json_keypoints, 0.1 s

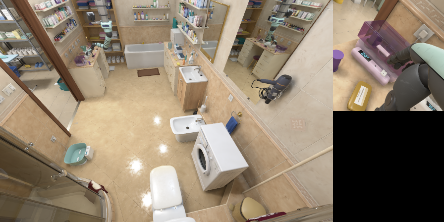R 557 -251 143, 14 6 -99, 95 27 15, 96, tips 15 -12 123, 26 105 124, 5 106 125, -16 106 122, -40 102 103. Base. Camera -546 2794 1356, -14 -68 -72, -98 18 2
{"arm": {"points": [540.2, -257.9, 261.4, 501.7, -266.3, 134.1, 612.2, -235.4, 151.5], "thumb": [15.0, -12.0, 123.1], "index": [25.9, 105.4, 124.4], "middle": [5.0, 106.3, 125.3], "ring": [-16.1, 106.2, 121.7], "little": [-39.7, 102.0, 103.2]}, "base": [0.0, 0.0, 0.000]}

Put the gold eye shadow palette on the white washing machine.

{"arm": {"points": [540.2, -257.9, 242.4, 501.7, -266.3, 115.1, 612.2, -235.4, 132.5]}}
